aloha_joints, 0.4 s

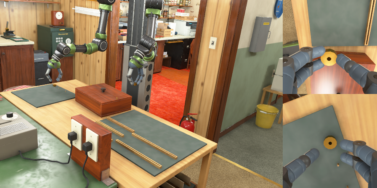R joints 5 2 94 -13 -58 -160, 541 -285 61, 0 0 -100, -92 38 0, 32, tips 0 -25 145, 12 24 146, -12 24 146. L joints 29 17 101 27 -88 141, 557 430 219, 0 0 -100, 96 -28 0, 16, tips 0 17 146, 12 -16 146, -12 -15 147. Torso joints 780. Base. Camera 1782 1246 675, -80 -50 -34, -55 83 9
[0.510, 0.301, 1.764, 0.471, -1.535, 2.464, 0.12, 0.000, 0.017, 0.146, 0.012, -0.016, 0.146, -0.012, -0.015, 0.147, 0.094, 0.037, 1.635, -0.226, -1.009, -2.789, 0.25, 0.000, -0.025, 0.145, 0.012, 0.024, 0.146, -0.012, 0.024, 0.146, 0.780, 0.000, 0.000, 0.000]

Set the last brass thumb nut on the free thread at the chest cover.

[0.510, 0.301, 1.764, 0.471, -1.536, 2.464, 0.00, 0.000, 0.010, 0.143, 0.012, -0.010, 0.144, -0.012, -0.007, 0.145, 0.098, 0.039, 1.545, -0.237, -0.922, -2.770, 0.24, 0.000, -0.023, 0.145, 0.012, 0.022, 0.146, -0.012, 0.022, 0.146, 0.780, 0.000, 0.000, 0.000]
